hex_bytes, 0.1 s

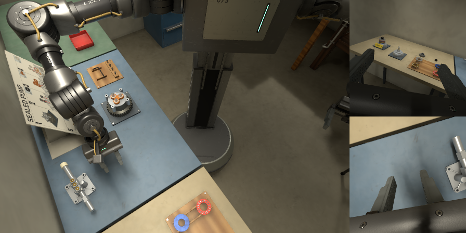R -205 707 250, 17 94 -29, -86 0 -51, 42. L 531 564 298, -57 7 -82, -82 5 57, 110. Base. Camera 868, 1 84 54, 100 -1 0

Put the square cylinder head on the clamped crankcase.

79C91681681177D7AD9EF800800800800800800000800800800
